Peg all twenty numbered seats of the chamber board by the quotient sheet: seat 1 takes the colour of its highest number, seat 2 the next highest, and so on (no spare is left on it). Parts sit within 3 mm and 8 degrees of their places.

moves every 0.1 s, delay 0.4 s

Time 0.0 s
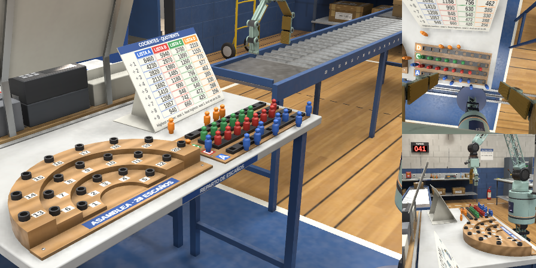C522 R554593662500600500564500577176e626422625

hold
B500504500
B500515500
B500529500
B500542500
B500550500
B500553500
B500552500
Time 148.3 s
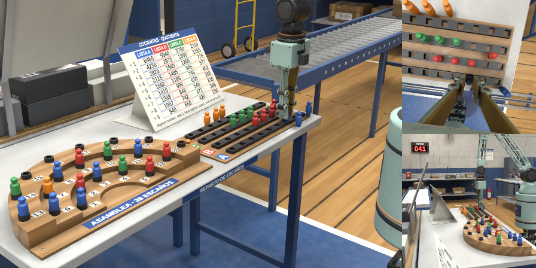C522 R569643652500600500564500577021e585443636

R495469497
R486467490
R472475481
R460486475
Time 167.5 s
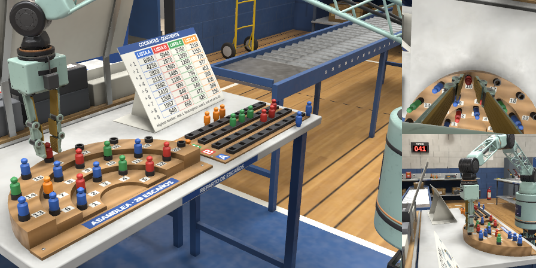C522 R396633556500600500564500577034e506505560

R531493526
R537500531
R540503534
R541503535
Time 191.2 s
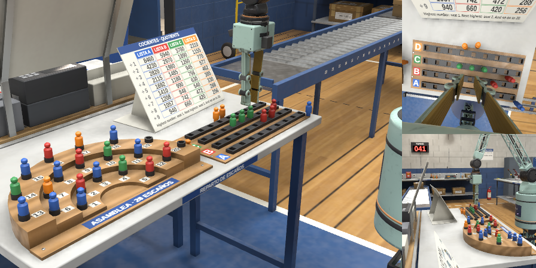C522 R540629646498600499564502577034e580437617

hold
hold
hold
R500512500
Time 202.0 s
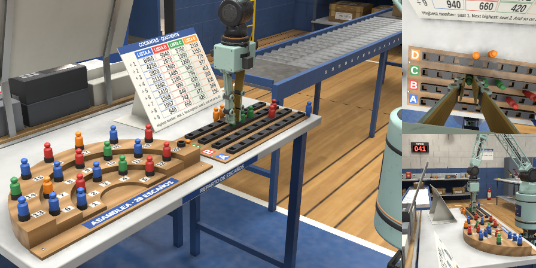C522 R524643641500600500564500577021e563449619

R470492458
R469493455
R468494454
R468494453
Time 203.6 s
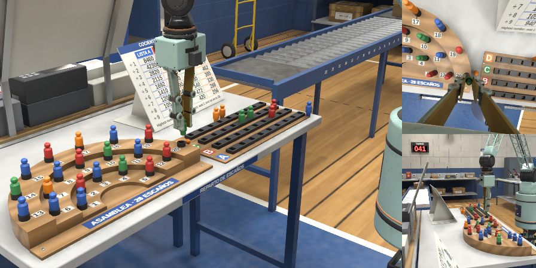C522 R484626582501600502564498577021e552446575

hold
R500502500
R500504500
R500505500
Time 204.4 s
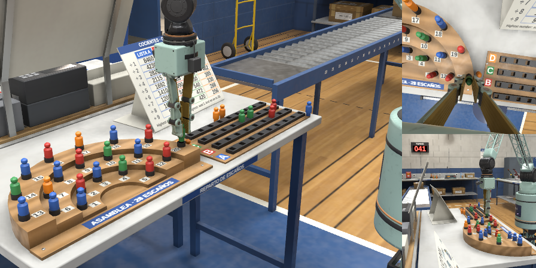C522 R484630581500600500564500577021e550448575

R500505500
R500505500
R500504500
R500502500
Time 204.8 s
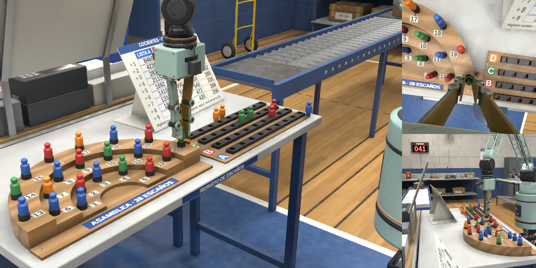C522 R483631581500600500564500577021e549449575

hold
hold
R500500500
hold
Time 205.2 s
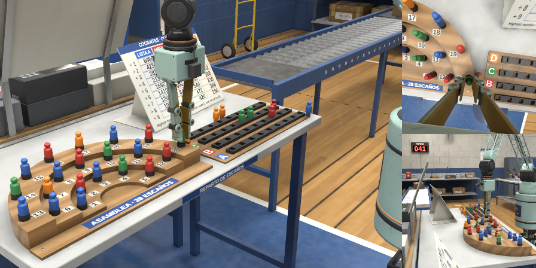C522 R483633581500600500564500577021e548450575

hold
hold
R500500500500500500513
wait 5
R500498500
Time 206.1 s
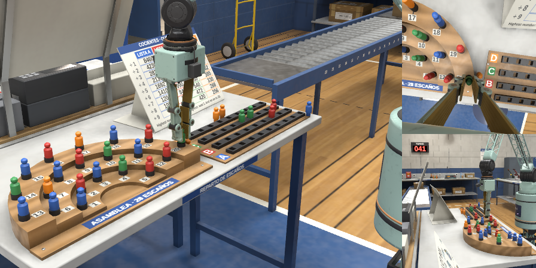C522 R483633581500600500564500577025e548450575

R500492500
R500482500
R501469500
R503459498
R509455492
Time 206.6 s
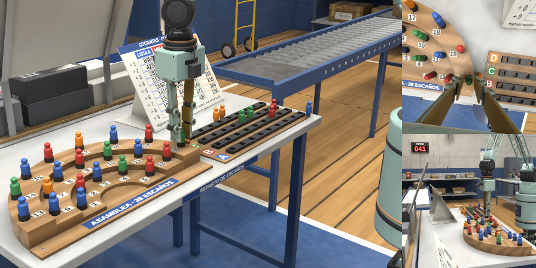C522 R483633581500600500564500577034e548449575

R517457485
R525463478
R528471476
R518484484
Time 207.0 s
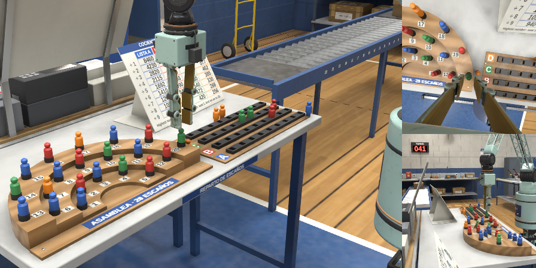C522 R484620581499600500564500577034e557442574

R507495495
hold
hold
hold
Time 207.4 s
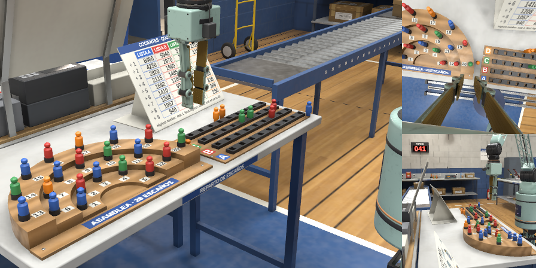C522 R494604573498600501564501577034e573431569

hold
hold
hold
hold
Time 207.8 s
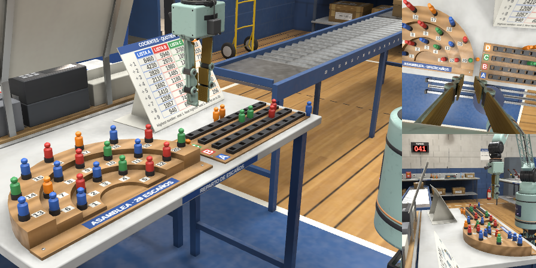C522 R496602572500600500564500577034e575430569

hold
hold
hold
hold
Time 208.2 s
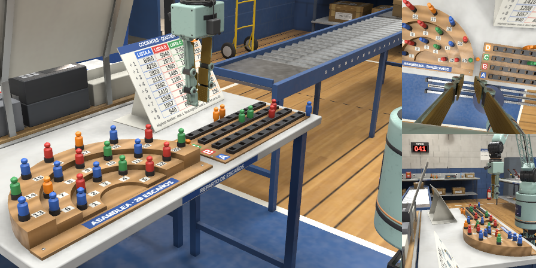C522 R495602572500600500564500577034e575430569

hold
hold
hold
hold
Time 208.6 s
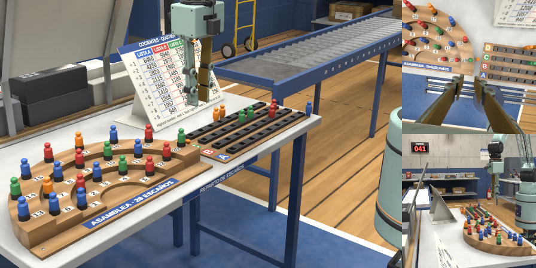C522 R495602572500600500564500577034e575430569

done
